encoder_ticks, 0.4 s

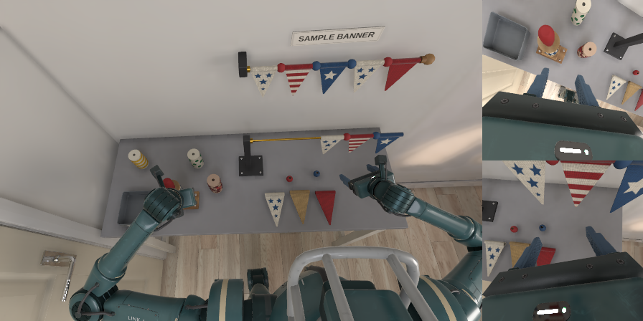R joints 54 59 -50 135 -132 85 45, 457 -203 163, 65 11 -75, 29 -95 11, 86. L joints 49 82 -20 130 -92 104 53, 364 363 243, 35 7 -94, 19 -98 0, 52. Torso joints 405. Base. Camera 136 146 990, 42 4 -91, -2 -100 -5
2666,2715,1476,3583,547,3013,2562,86,2608,2984,1822,3525,1000,3231,2650,52,405,0,0,2048

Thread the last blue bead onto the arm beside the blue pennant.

2643,2539,1367,3475,441,3054,2657,86,2609,2983,1822,3525,1000,3233,2650,52,404,0,0,2048
